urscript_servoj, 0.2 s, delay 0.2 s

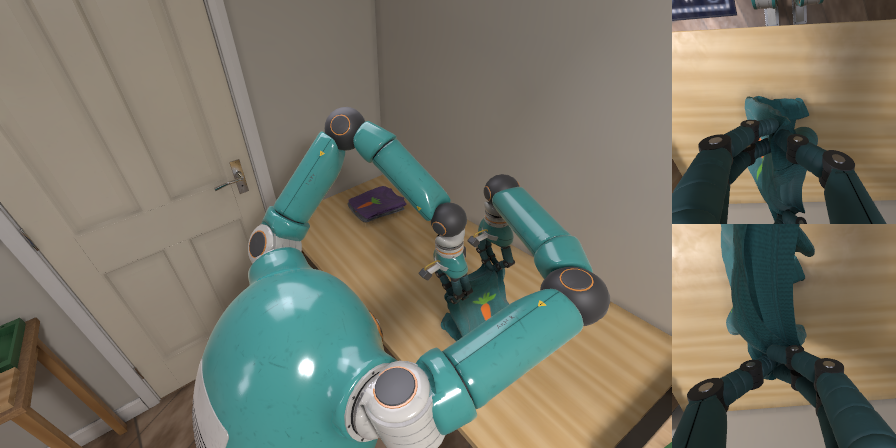R joints 121 40 -78 78 98 -91 -22, 560 -22 967, 6 0 -100, 6 100 0, 0, tips 0 -17 143, 12 -9 142, -12 -4 144. L joints 162 35 -119 110 -51 52 164, 404 -27 967, 11 -1 -99, 11 99 0, 0, tips 0 -1 143, 12 -14 146, -12 -17 145. Torso joints 406. Base. Camera -89 -435 1654, 36 72 -59, 84 -52 -12
servoj([2.1176, 0.6965, -1.3534, 1.3603, 1.7169, -1.5920, -0.3828]) # right
rq_move(255) # right
set_thumb([0.000, -0.017, 0.143]) # right
set_index([0.012, -0.009, 0.142]) # right
set_middle([-0.012, -0.004, 0.144]) # right
servoj([2.8248, 0.6154, -2.0841, 1.9181, -0.8833, 0.9059, 2.8660]) # left
rq_move(255) # left
set_thumb([0.000, -0.001, 0.143]) # left
set_index([0.012, -0.014, 0.146]) # left
set_middle([-0.012, -0.017, 0.145]) # left
set_torso([0.406])
set_base([0.000, 0.000, 0.0000])

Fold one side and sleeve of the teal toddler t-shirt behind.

servoj([2.2086, 0.7479, -1.3390, 1.3978, 1.7492, -1.6454, -0.3509]) # right
set_thumb([0.000, 0.006, 0.132]) # right
set_index([0.012, -0.021, 0.134]) # right
set_middle([-0.012, -0.021, 0.133]) # right
servoj([2.9086, 0.6531, -2.0254, 1.8822, -0.8203, 1.0179, 2.8350]) # left
set_thumb([0.000, -0.024, 0.127]) # left
set_index([0.012, 0.008, 0.136]) # left
set_middle([-0.012, 0.001, 0.138]) # left
set_base([0.000, 0.000, 0.0003])
